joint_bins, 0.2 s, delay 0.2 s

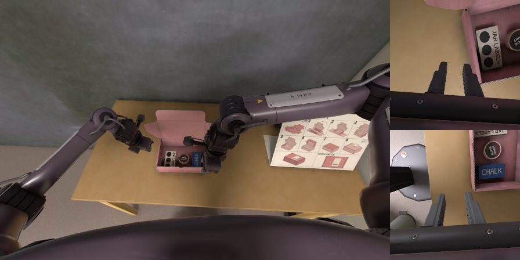R joints 90 36 -109 120 -61 -9 -94, 357 -54 233, 1 21 -98, 100 -8 -1, 30. L joints 32 39 -42 90 -76 -43 -90, 495 199 141, 19 -8 -98, -39 -92 0, 24. Torso joints 923. Base. Camera 128 -4 803, 57 -4 -82, -7 -100 0

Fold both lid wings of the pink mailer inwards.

134 132 131 110 125 144 110 69 133 133 129 121 130 145 96 64 128 128 128 128
